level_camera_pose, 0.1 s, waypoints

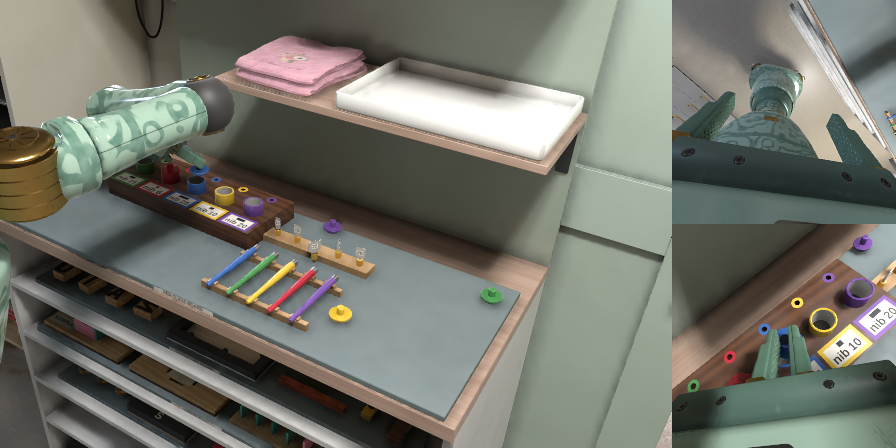R -263 622 1258, 67 66 34, 46 -1 -89, 12. L -658 396 1011, 0 100 0, 99 0 13, 110. Base. Camera 1609, 2 52 85, 100 -5 0
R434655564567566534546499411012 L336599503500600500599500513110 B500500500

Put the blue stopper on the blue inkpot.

R432657566567566535547499412000
